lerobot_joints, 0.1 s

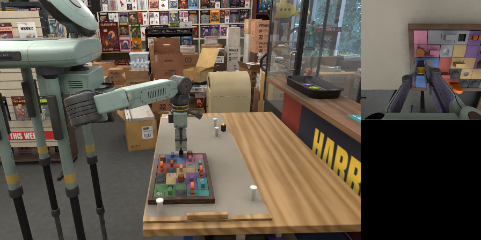R joints 87 106 -76 127 -69 91 42, 566 -128 80, 0 0 -100, -1 -100 0, 17. Torso joints 619. Base. Camera 565 -1132 550, 0 94 -34, 100 -1 -2
{"j1.pos": 87.4, "j2.pos": 106.3, "j3.pos": -76.1, "j4.pos": 126.7, "j5.pos": -68.7, "j6.pos": 91.3, "j7.pos": 42.0, "grip.pos": 14, "t1.pos": 618.5, "forward.pos": 0.0, "left.pos": 0.0, "turn_left.pos": 0.0}

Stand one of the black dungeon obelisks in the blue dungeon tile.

{"j1.pos": 87.4, "j2.pos": 106.2, "j3.pos": -76.3, "j4.pos": 126.8, "j5.pos": -68.9, "j6.pos": 91.1, "j7.pos": 42.3, "grip.pos": 7, "t1.pos": 618.5, "forward.pos": -0.2, "left.pos": -0.3, "turn_left.pos": 0.0}
